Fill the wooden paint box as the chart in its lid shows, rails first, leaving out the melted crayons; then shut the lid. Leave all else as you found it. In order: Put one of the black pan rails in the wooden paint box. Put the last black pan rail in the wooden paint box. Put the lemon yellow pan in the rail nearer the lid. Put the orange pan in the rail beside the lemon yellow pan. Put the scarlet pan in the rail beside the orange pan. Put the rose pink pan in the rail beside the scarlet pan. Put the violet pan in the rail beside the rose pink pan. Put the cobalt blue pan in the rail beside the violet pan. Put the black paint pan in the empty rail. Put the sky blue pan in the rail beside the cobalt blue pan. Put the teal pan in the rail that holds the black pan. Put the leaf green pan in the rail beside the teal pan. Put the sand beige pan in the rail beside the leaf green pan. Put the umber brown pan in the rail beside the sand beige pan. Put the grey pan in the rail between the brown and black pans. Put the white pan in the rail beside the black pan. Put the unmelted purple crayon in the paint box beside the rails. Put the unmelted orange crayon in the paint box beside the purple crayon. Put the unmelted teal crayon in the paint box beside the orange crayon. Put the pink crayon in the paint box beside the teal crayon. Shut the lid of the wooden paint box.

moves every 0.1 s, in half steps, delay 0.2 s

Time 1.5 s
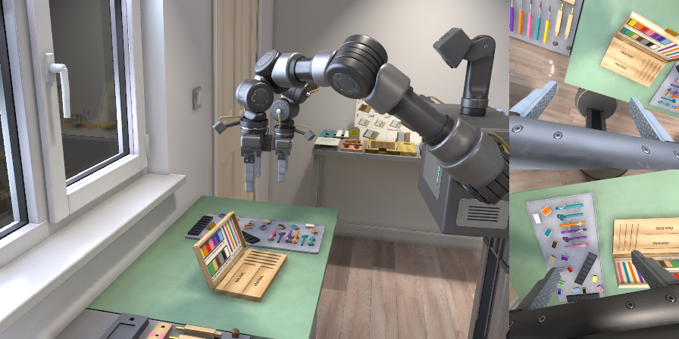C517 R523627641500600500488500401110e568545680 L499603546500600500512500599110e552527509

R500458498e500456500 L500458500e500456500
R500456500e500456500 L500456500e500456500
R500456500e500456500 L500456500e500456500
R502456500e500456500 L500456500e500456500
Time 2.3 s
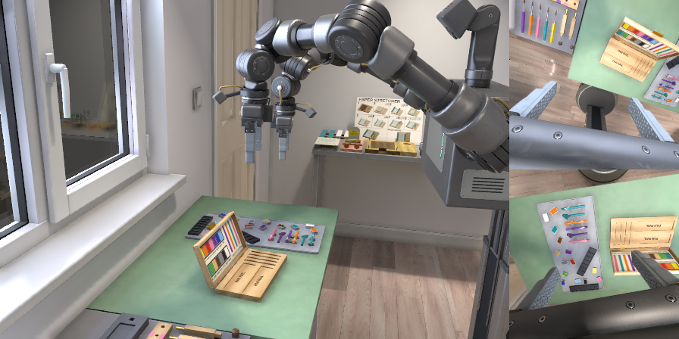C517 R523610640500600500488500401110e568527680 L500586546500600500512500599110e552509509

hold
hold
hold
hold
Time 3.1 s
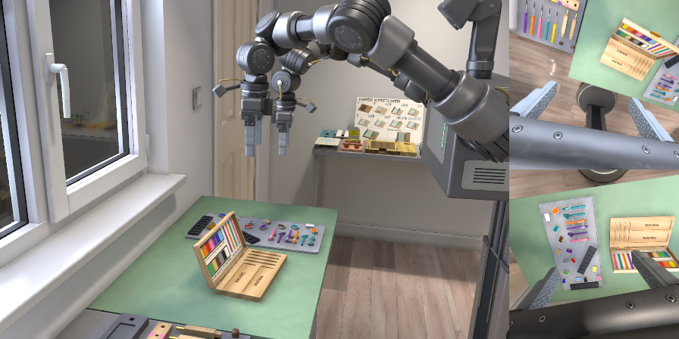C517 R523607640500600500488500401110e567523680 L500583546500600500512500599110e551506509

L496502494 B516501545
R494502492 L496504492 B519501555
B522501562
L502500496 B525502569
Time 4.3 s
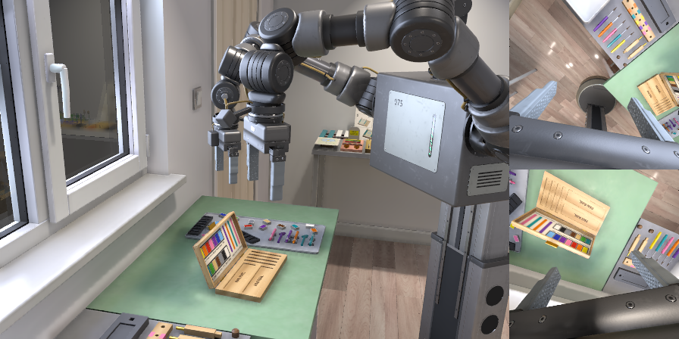C517 R480607563500600500538500408110e500523620 L507583469500600500462500592110e571506463

B509501526
R500498506 L500498506 B504500512
B501500509
B500500517
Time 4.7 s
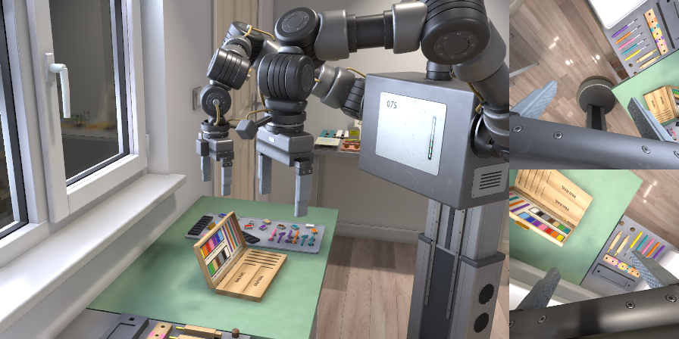C517 R476607543500600501549501413110e489523602 L514583453500600500451500587110e578506454

B500500525
B500500521
hold
R500500500 L498500500
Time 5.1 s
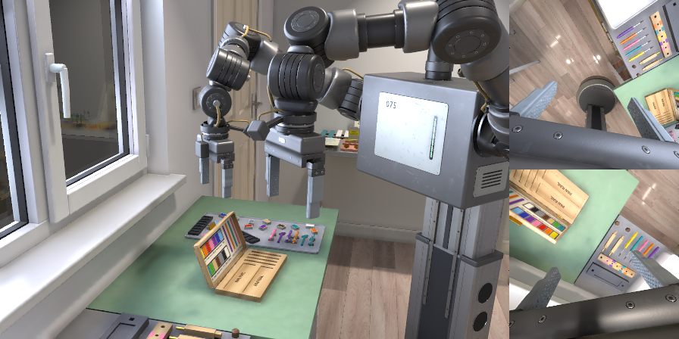C517 R477607538500600500553500415110e487523596 L519582450500600499447501585110e583506452

hold
hold
hold
hold
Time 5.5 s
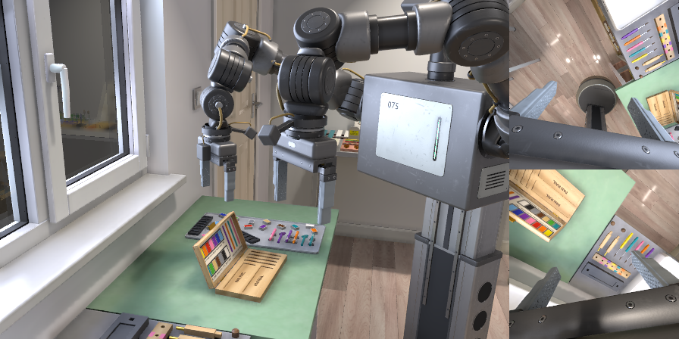C517 R478607534500600500554500416110e487523593 L521583447500600500445500584110e584506451

hold
hold
hold
hold
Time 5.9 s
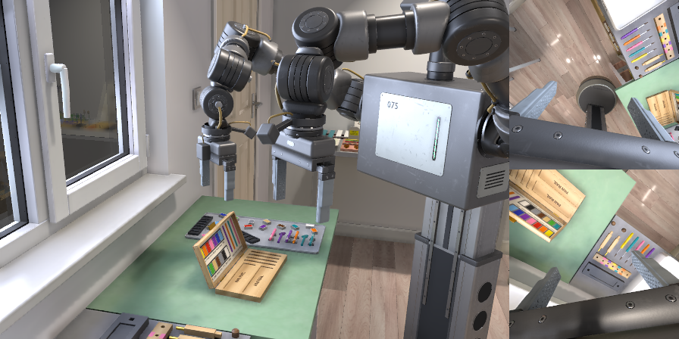C517 R478607534500600500554500416110e487523594 L521583447500600500446500584110e584506452

R500500502
hold
R502504500500498498500
R502514504498492496500
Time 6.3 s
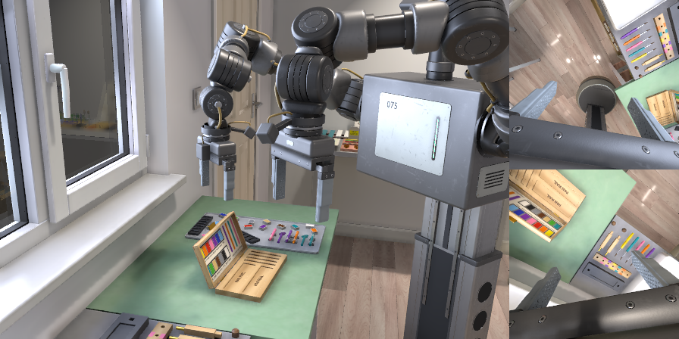C517 R478607535500600500554500416110e487523594 L521583448500600500446500584110e584506452

R500526512496486492500e485528523
R499536520492480490500e477542535
R501546524490474486500e474554545
R501554530488470486500e472564557
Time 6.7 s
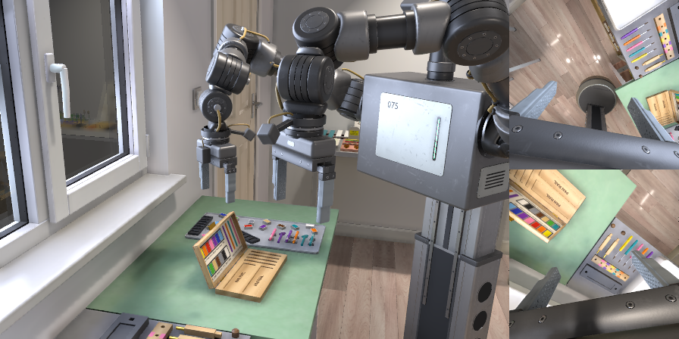C517 R478609535503600499558498419110e485526596 L521583447500600500446500584110e584506452

R503562538484466487500e474572567
R504568548480464487500e479578579
R502576558478462487500e483590591
R500578568476460489500e491592598
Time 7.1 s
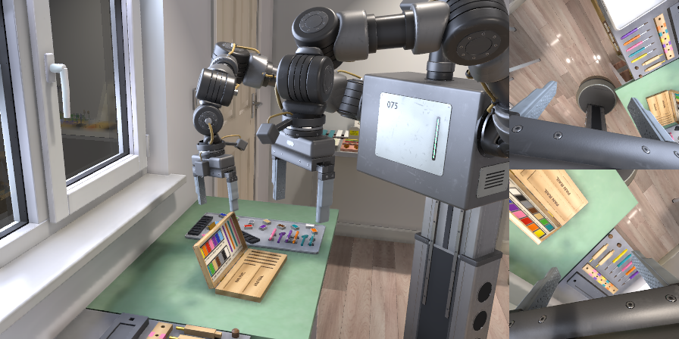C517 R478620541513599492573485433110e480538606 L521583447500600500446500584110e584506452

R501580580474460495500e502592612
R503580592474460499500e516584616
R504578606474460505500e530578625
R504574616474460509500e542570627
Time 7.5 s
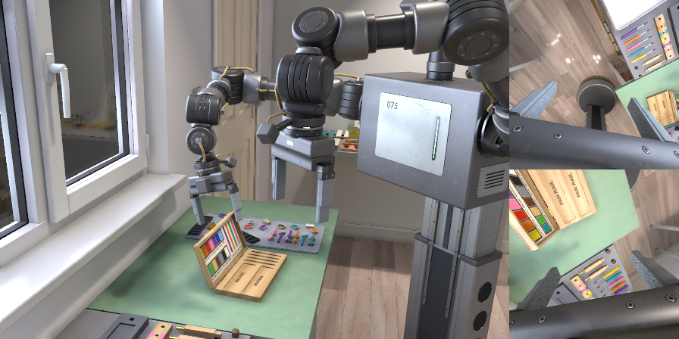C517 R479636555524595481586470459110e478556626 L521583447500600500446500584110e584506452

R505570630479462515500e555558628
R507562642483462519500e567536630
R509552650487462522500e572518622
R511540656493462524500e578502613
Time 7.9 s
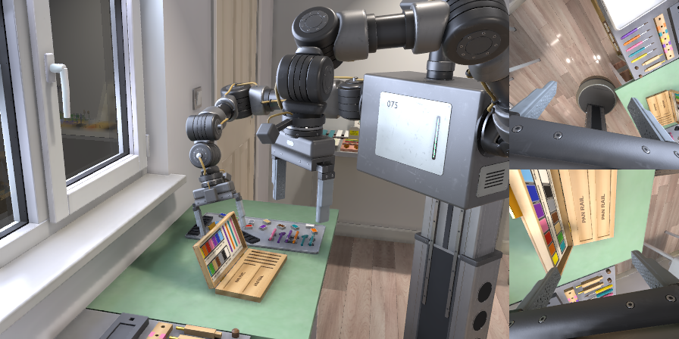C517 R480651578525592471595471490110e487570651 L521583447500600500446500584110e584506451

R518536665503462524500e578488599
R516522662507460524500e575474585
R515506656509458524500
R515492646513460522500
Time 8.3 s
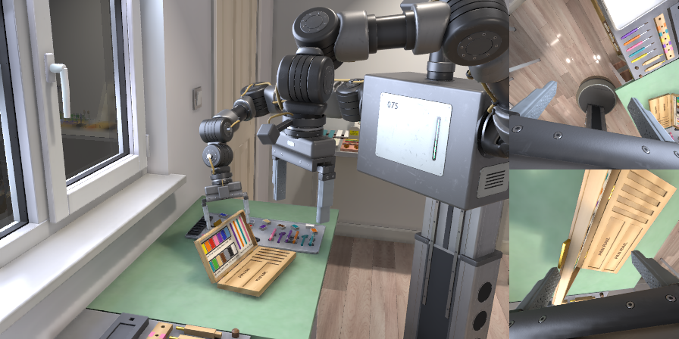C517 R482660609517594472598488518110e503571675 L521583447500600500446500584110e584506452

R515482636515460519500
R512474622517462517500e555442540 Le498500500
R512472606517464515500e547442528
R509470594518468513500e537440519
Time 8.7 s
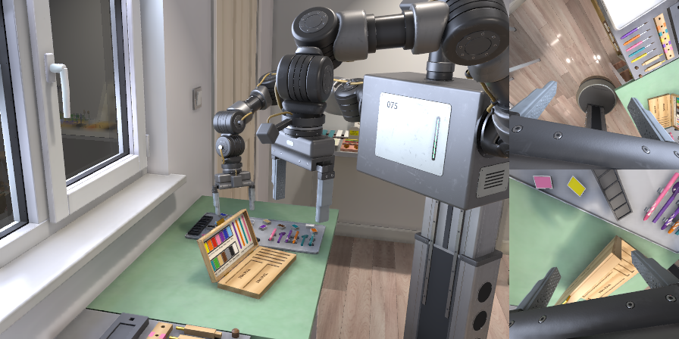C517 R485659639508598483590500544110e518562689 L521583447500600500446500584110e584506452

R507472574516472509500
R504476558512478506500
R503482540508484504500
R503488524506492502500
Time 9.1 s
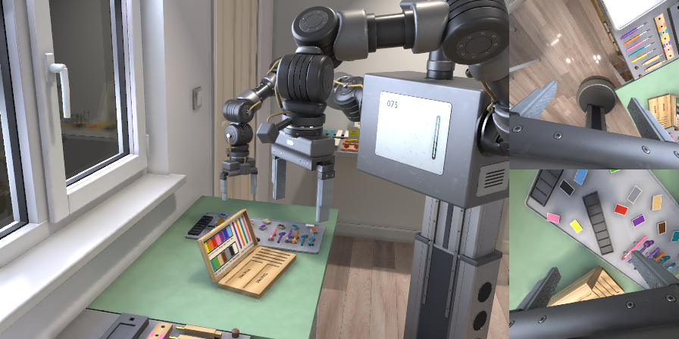C517 R487653659502600496577502564110e526550693 L521582447500600500446500584110e584505451

R502494510504496502500
hold
R500500500500500500500
hold
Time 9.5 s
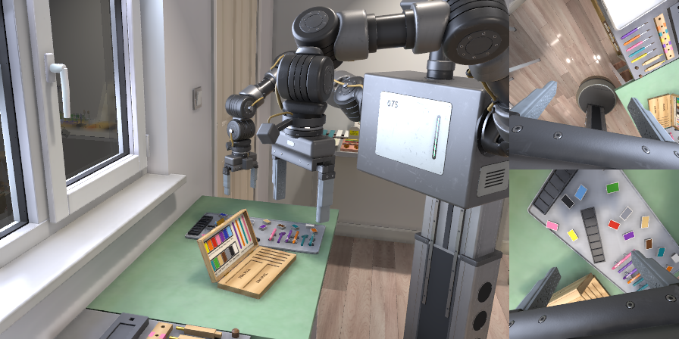C517 R487651664500600500572500570110e528547694 L521583447500600500446500584110e584505451

hold
R500508500500500500460
R500520498500500500460
R500540498500500500460
R500558498500500500460
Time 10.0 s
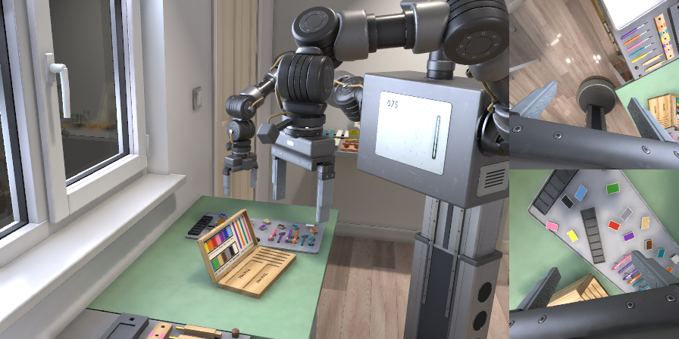C517 R487652664500600500572500570103e528548694 L521583447500600500446500584110e584505451

R500578498500500500467
R500590500
R500594500
R502592500
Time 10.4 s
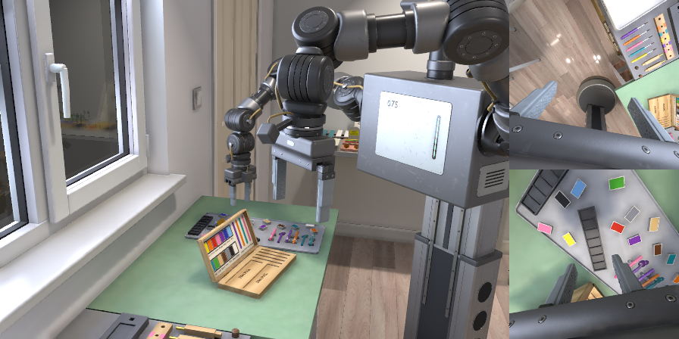C517 R487665664500600500572500570049e524553693 L521583447500600500446500584110e584505451

R502578500
R500560500
R500540500
R500526500
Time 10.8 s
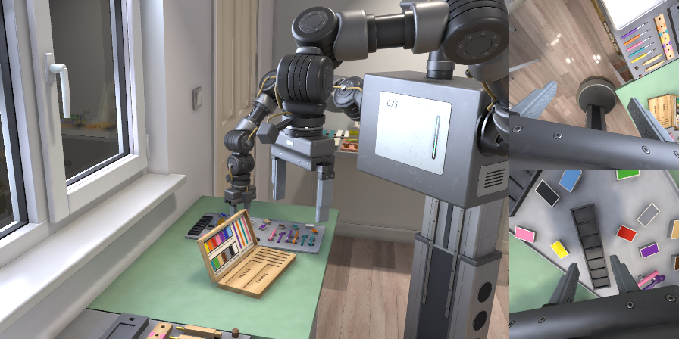C517 R487682664500600500572500570049e518563689 L521583447500600500446500584110e584505451

R500512500
hold
hold
hold
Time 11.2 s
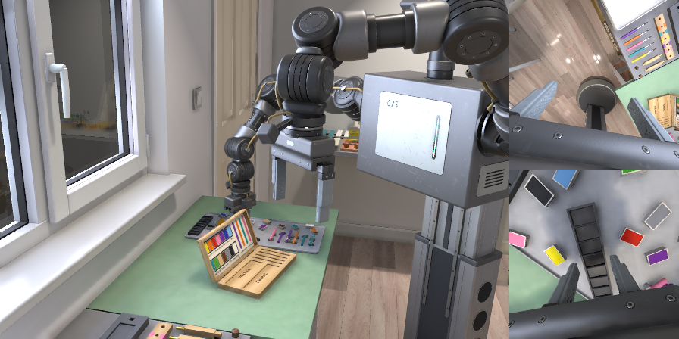C517 R487687664500600500572500570049e516567687 L521583447500600500446500584110e584505451

hold
R502510500
R502522498
R502524498
R500518500
R500510500500502500500
hold
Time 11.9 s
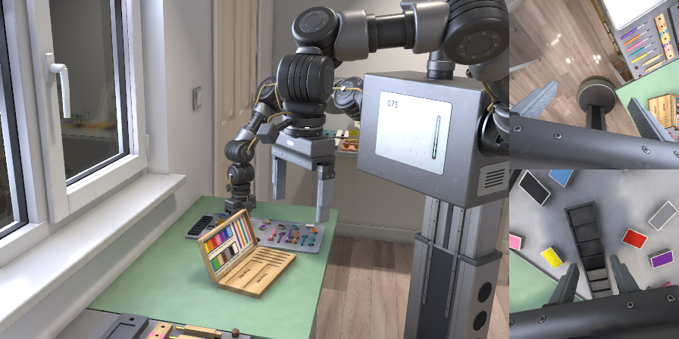C517 R488691664500600500572500570049e515570686 L521583447500600500446500584110e584505451

hold
hold
R500500500500500500487
hold
hold
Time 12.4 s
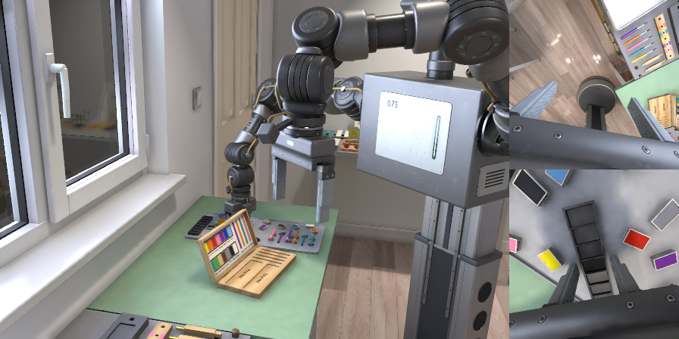C517 R487692664500600500572500569049e515571686 L521583447500600500446500584110e584505451

hold
hold
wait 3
R500494500
R500484500500500500496
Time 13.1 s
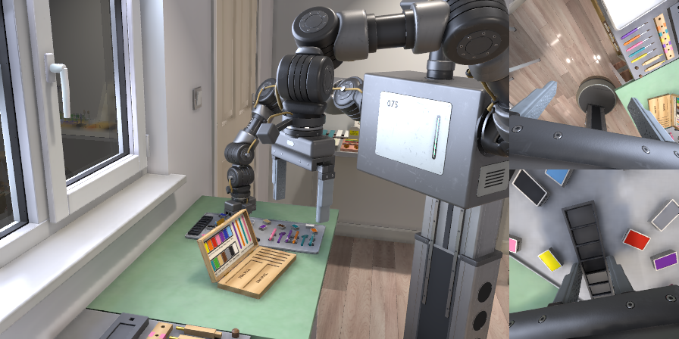C517 R487692664500600500572500569039e515571686 L521583447500600500446500584110e584505451

R506466498500502500500
R516446493500506500500
R539442481498514500500
R567454468498526500500
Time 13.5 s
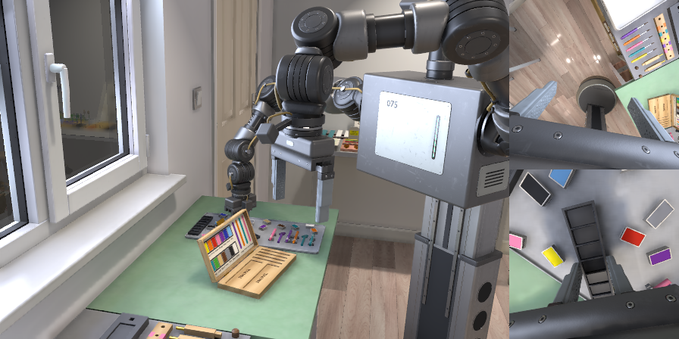C517 R488688664500600500573500568039e516568687 L520583447500600500446500584110e584505451

R589474457500536500500
R594488453500538498500
R592496447500538498500
R584500439500538498500
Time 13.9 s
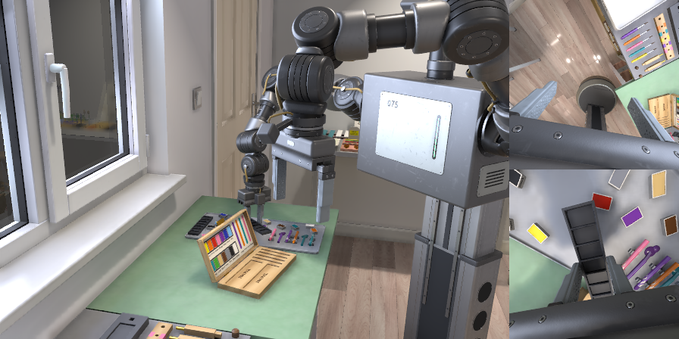C517 R502680657500600500585500553039e520560690 L521583447500600500446500584110e584505451

R569500424500540500500
R549500410500540500500
R527500401500538500500
R504500396500538498500
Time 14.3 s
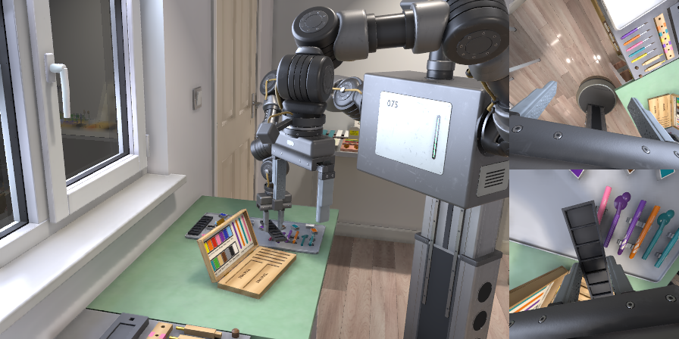C517 R518679643500600500596500528039e518564689 L521583447500600500446500584110e584505451

R486500394500540500500
R476500395500540500500
R472500395500540500500
R472498397500540500500e436554398
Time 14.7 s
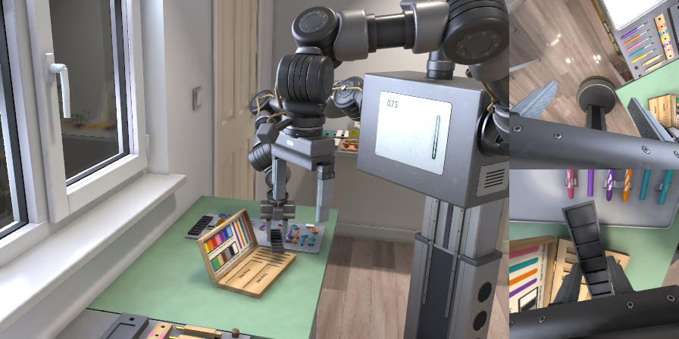C517 R518679622500600500600500502039e509580679 L521583447500600500446500584110e584505451

R474500399500540500500e432530390
R477500401500538500500e434510386
R477504413502534500500e444498396
R481508427500528500500e457488411
